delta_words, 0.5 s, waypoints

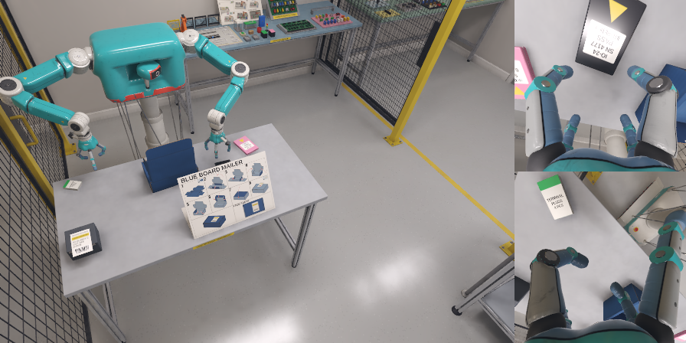R -735 1182 1145, 0 100 -1, 91 1 41, 46, tips 0 -29 111, 96 0 109, 0 30 111, -95 0 110. L -146 1233 1288, 0 100 2, -4 2 -100, 99, tips 0 56 123, 56 0 123, 0 -56 123, -56 0 123. Base. Camera 2185, 4 74 68, 100 -5 0

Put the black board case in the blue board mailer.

R right 0 close 1t500499500i501500499m500500500r497500497 L right 47 down 7 near 54 tipnear 1 cw 21 close 1t500500500i500500500m500500500r500500500 B500500500
